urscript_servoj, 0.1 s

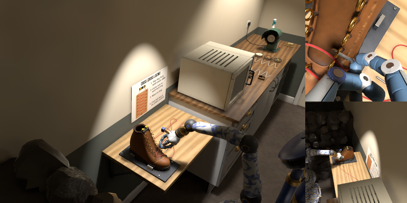R joints 19 11 13 93 20 42 74, 628 -12 908, 61 19 -77, 3 -97 -22, 13, tips 0 28 101, 7 4 146, -7 3 146. Torso joints 257. Base. Camera 121 1125 2038, 38 -75 -54, -87 -48 5
servoj([0.3365, 0.1874, 0.2238, 1.6217, 0.3521, 0.7312, 1.2956])
rq_move(232)
set_thumb([0.000, 0.028, 0.101])
set_index([0.007, 0.004, 0.146])
set_middle([-0.007, 0.003, 0.146])
set_torso([0.257])
set_base([0.000, 0.000, 0.0000])

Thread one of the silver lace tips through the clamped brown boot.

servoj([0.3323, 0.1776, 0.2231, 1.6184, 0.3474, 0.7416, 1.3065])
rq_move(235)
set_thumb([0.000, 0.028, 0.100])
set_index([0.005, 0.003, 0.145])
set_middle([-0.005, 0.003, 0.145])
set_base([0.000, 0.000, 0.0002])
